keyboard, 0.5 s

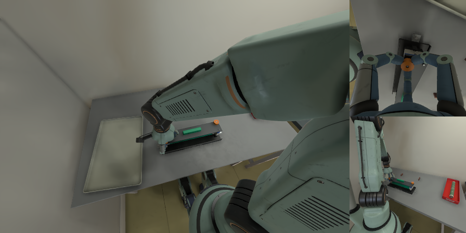R -45 511 202, 0 100 0, 7 0 100, 20, tips 0 -18 131, 15 8 131, -16 9 131. Base. Head -14 56. Camera 591, 0 83 56, 100 0 0

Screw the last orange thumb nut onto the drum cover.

> r1 e58 x15
